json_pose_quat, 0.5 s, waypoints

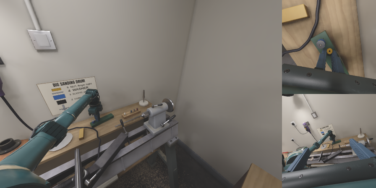R 313 -166 543, 38 90 -21, 89 -41 -18, 110. L 542 508 40, 0 2 -100, 94 34 0, 15. Base. Head 18 26. Camera 117 29 512, 86 28 -43, 31 -95 0
{"right": {"position": [0.313, -0.166, 0.543], "rotation": [0.397, -0.683, -0.369, -0.490], "gripper": 0.110}, "left": {"position": [0.542, 0.508, 0.040], "rotation": [0.007, -0.574, -0.819, -0.006], "gripper": 0.015}, "base": [0.000, 0.000, 0.000], "head": [0.317, 0.448]}

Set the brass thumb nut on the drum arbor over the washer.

{"left": {"position": [0.537, 0.506, 0.074], "rotation": [0.041, -0.603, -0.795, -0.044], "gripper": 0.012}}
